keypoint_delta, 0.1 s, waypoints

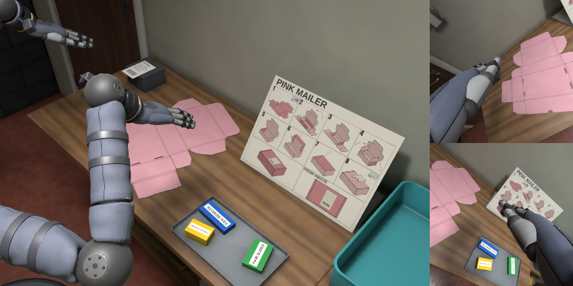R -144 648 723, 0 100 0, 71 0 70, 30, tips 59 102 75, 26 141 100, 5 152 103, -17 141 102, -39 121 88. L -440 623 1036, 0 100 0, -71 0 -70, 29, tips 56 -104 74, 27 -140 101, 5 -155 100, -18 -145 97, -39 -120 89. Base. Camera 1750, 0 67 74, 100 0 0

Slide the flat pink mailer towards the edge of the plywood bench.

R490530520503500503497500497t497501500i500502497m500501499r500505495l500501498 L510530520497500497503500503t500500500i500497497m500502502r500500500l500498497 B500500500
